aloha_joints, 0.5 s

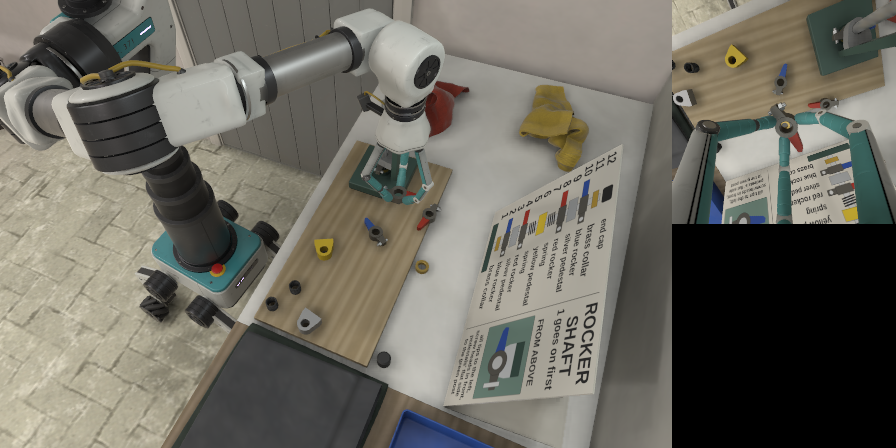R joints 122 10 -108 89 115 -80 25, 605 57 183, 1 -2 -100, 67 74 -1, 24, tips 0 -17 199, 20 11 200, -14 9 199. Torso joints 281. Camera 843 -463 937, -33 45 -83, 85 53 -5
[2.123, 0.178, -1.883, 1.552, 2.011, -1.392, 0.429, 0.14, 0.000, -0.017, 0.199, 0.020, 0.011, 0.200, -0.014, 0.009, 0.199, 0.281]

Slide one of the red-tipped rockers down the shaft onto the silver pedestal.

[2.159, 0.118, -1.700, 1.644, 1.949, -1.465, -0.224, 0.05, 0.001, -0.008, 0.196, 0.004, 0.000, 0.194, -0.005, 0.004, 0.196, 0.281]
